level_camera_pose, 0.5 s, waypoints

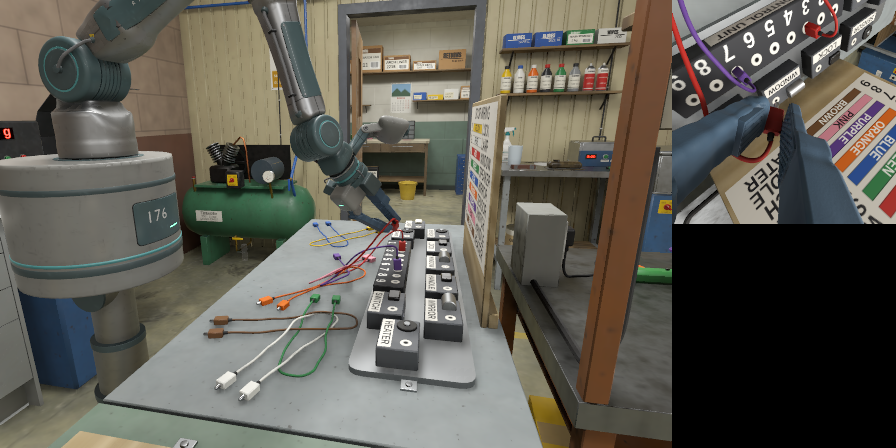R 116 212 846, 62 71 34, 52 -69 49, 15. Base. Camera 1237, 0 25 97, 100 2 0
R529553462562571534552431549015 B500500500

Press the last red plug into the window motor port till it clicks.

R548554466557578527489475596000
